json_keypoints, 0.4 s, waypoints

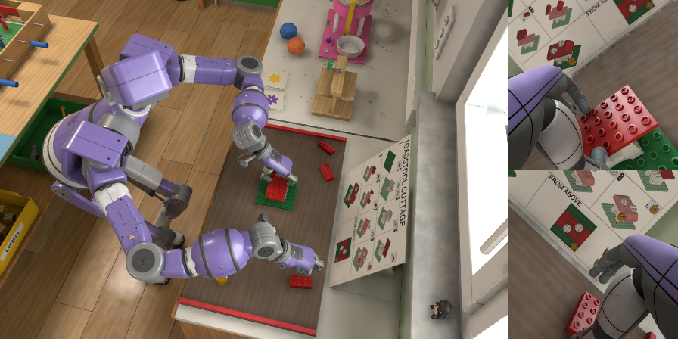R 667 -264 83, 0 1 -100, 97 23 0, 76, tips 15 1 124, 24 93 125, 7 92 125, -10 40 66. L 550 19 61, 2 1 -100, -100 1 -2, 31, tips 16 -16 110, 16 -80 112, 6 -45 62, -10 -43 56. Base. Camera 664 -801 1290, -13 56 -81, 97 24 0
{"right": {"points": [666.9, -264.4, 202.9, 620.2, -274.6, 82.9, 713.6, -252.9, 83.0], "thumb": [15.1, 1.3, 124.2], "index": [23.7, 92.6, 125.4], "middle": [6.7, 91.8, 124.9], "ring": [-10.2, 40.3, 66.0]}, "left": {"points": [548.4, 18.5, 180.9, 524.7, 19.5, 60.6, 575.8, 19.3, 61.4], "thumb": [16.1, -16.4, 109.5], "index": [16.0, -79.6, 112.1], "middle": [6.4, -45.3, 62.4], "ring": [-10.0, -42.8, 55.7]}, "base": [0.0, 0.0, 0.000]}

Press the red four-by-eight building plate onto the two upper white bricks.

{"right": {"points": [682.5, -278.6, 180.9, 635.8, -286.0, 60.8, 729.9, -270.7, 61.1], "thumb": [15.1, 1.4, 125.0], "index": [23.7, 92.8, 125.4], "middle": [6.0, 91.0, 124.6], "ring": [-10.2, 40.4, 65.5]}, "left": {"points": [543.9, 47.6, 211.0, 509.2, 48.7, 91.2, 577.0, 48.4, 90.7], "thumb": [13.6, -1.2, 121.8], "index": [15.5, -87.8, 125.2], "middle": [6.4, -44.3, 67.4], "ring": [-10.0, -41.8, 60.7]}}
